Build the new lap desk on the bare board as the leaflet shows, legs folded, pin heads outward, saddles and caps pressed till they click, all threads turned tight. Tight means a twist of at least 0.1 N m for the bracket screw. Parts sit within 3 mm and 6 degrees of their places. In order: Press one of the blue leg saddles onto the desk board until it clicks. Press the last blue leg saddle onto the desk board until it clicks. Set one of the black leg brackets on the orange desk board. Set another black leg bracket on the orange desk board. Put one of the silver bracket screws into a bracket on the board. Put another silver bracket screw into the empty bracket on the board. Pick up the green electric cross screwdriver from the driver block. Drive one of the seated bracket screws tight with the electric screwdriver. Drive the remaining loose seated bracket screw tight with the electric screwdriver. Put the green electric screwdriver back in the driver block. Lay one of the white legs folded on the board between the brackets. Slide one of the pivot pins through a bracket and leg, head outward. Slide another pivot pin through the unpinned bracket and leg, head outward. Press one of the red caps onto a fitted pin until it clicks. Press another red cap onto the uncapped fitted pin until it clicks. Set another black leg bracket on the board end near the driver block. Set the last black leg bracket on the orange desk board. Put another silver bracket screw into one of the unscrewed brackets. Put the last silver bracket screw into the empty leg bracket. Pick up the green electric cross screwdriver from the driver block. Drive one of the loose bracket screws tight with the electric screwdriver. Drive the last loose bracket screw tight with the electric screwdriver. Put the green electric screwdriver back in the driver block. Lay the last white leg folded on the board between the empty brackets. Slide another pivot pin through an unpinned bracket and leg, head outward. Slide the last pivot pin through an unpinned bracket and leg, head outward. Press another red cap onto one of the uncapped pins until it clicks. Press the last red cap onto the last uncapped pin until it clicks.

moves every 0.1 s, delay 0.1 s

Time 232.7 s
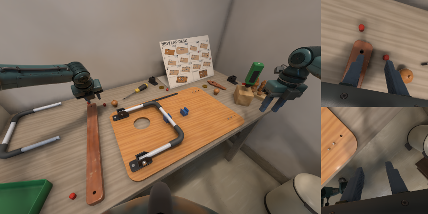C540 R614590349501600500600499498040e625545275 L413600381476585547588498548039e394529291 E500540

L471512511509498507500
L490504505
hold
hold
L497509507
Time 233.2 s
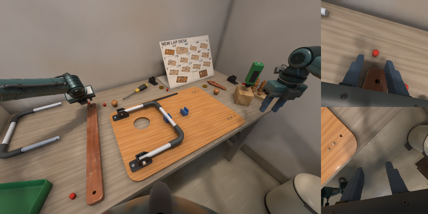C540 R614590349501600500600499498040e625545275 L400605386467575557586500550039e391535290 E500540

L494517514500500501500
L492520517
L493516515
L494513511
L496511508
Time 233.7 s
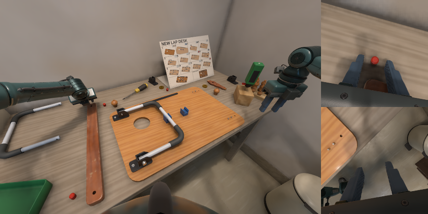C540 R614590349501600500600499498040e625545275 L397612392466575557586501550039e396540294 E500540

L497507505
hold
hold
hold
L500501500500500500461
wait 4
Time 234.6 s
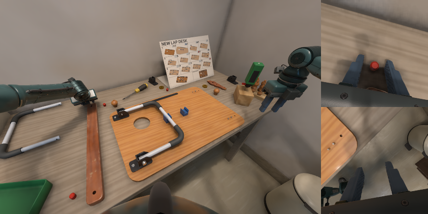C540 R614590349501600500600499498040e625545275 L396615394466575557586501550039e398542296 E500540

hold
hold
hold
hold
hold
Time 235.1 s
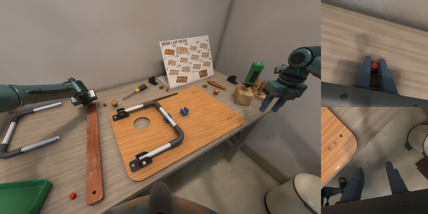C540 R614590349501600500600499498040e625545275 L396615394466575557586501550014e398542296 E500540

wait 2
R489500495500492502496 L500493501
R477499490499485504493 L502485499499500499500
R471499486499481504500 L513473491494500495500
R470499485499481505496 L525468481487501492500
R469499485499481505500 L533468474483501490500
